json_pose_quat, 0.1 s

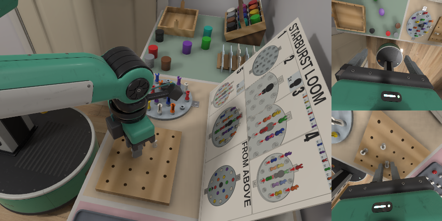R 637 -269 848, 0 1 -100, 70 -71 0, 22. L 551 155 1119, 0 0 -100, 0 -100 0, 110. Camera 756 -556 1302, -12 67 -73, 98 22 4
{"right": {"position": [0.637, -0.269, 0.848], "rotation": [0.003, -0.925, -0.381, -0.002], "gripper": 0.022}, "left": {"position": [0.551, 0.155, 1.119], "rotation": [0.000, -1.000, 0.000, 0.001], "gripper": 0.110}}

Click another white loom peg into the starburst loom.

{"right": {"position": [0.637, -0.270, 0.834]}}
